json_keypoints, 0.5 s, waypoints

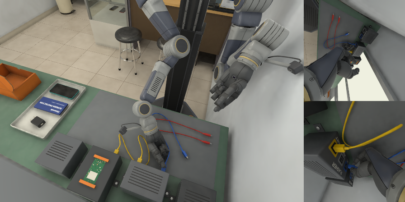R 588 77 40, 70 71 -7, -13 3 -99, 0, tips 14 37 124, 16 56 126, 6 45 63, -10 43 56, -22 42 51. L 469 181 337, 89 -45 -7, 7 -3 100, 8, tips 15 -30 124, 16 -64 125, 6 -44 74, -10 -41 66, -21 -40 59. Base. Camera 802 85 706, -59 -18 -78, -33 94 3
{"right": {"points": [504.3, -9.2, 48.9, 589.1, 76.3, 50.0, 586.5, 76.8, 30.2], "thumb": [14.2, 37.3, 124.1], "index": [16.2, 56.1, 125.9], "middle": [6.3, 45.5, 62.7], "ring": [-9.8, 42.6, 55.8], "little": [-21.8, 41.7, 51.2]}, "left": {"points": [362.7, 235.7, 346.2, 470.4, 181.1, 351.5, 468.5, 181.9, 323.4], "thumb": [14.6, -30.5, 124.1], "index": [15.5, -63.7, 125.3], "middle": [5.8, -43.6, 74.1], "ring": [-10.3, -40.5, 66.4], "little": [-21.3, -39.6, 59.1]}, "base": [0.0, 0.0, 0.000]}

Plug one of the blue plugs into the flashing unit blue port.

{"right": {"points": [514.2, -7.8, 53.1, 599.6, 77.1, 54.0, 597.0, 77.6, 34.2], "thumb": [16.9, 57.1, 116.2], "index": [19.9, 35.1, 116.9], "middle": [6.2, 45.1, 63.3], "ring": [-10.0, 42.5, 55.7], "little": [-21.3, 41.0, 51.4]}, "left": {"points": [362.8, 235.8, 346.2, 470.4, 181.2, 351.5, 468.5, 182.0, 323.4], "thumb": [14.7, -30.4, 124.1], "index": [15.4, -63.3, 125.2], "middle": [5.7, -43.8, 74.2], "ring": [-10.3, -40.5, 66.5], "little": [-21.0, -39.6, 59.1]}}
